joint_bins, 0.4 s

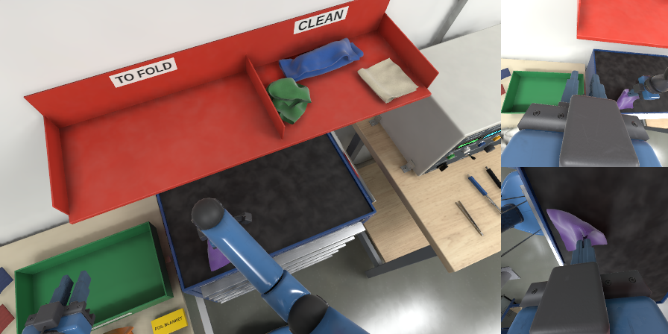R joints -24 33 74 0 -107 -66, 574 5 95, 0 -1 -100, 100 0 0, 2. L joints 22 12 143 26 -100 -12, 527 296 357, 84 -12 -53, -14 -99 0, 24. Torso joints 844. Base. Camera 336 -20 991, 42 -15 -90, -37 -93 -2

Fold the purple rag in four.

130 133 113 130 137 127 0 128 128 128 128 128 128 66 128 128 128 128
